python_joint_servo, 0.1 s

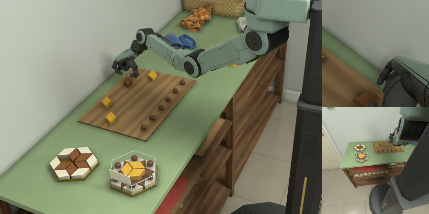R joints 25 49 49 15 -64 -25, 815 -272 838, 0 0 -100, 100 -5 0, 26, tips 23 25 129, 22 88 130, 8 52 89, -13 48 79. Torso joints 582. Base. Camera -228 1336 1996, 39 -72 -58, -90 -42 -8
arm.servo_j([0.435, 0.852, 0.855, 0.253, -1.110, -0.429])
arm.gripper.move(0.026)
arm.move_thumb(0.023, 0.025, 0.129)
arm.move_index(0.022, 0.088, 0.130)
arm.move_middle(0.008, 0.052, 0.089)
arm.move_ring(-0.013, 0.048, 0.079)
torso.move(0.582)
base.move(0.000, 0.000, 0.000)

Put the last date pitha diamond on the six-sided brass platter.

arm.servo_j([0.433, 0.851, 0.846, 0.249, -1.098, -0.424])
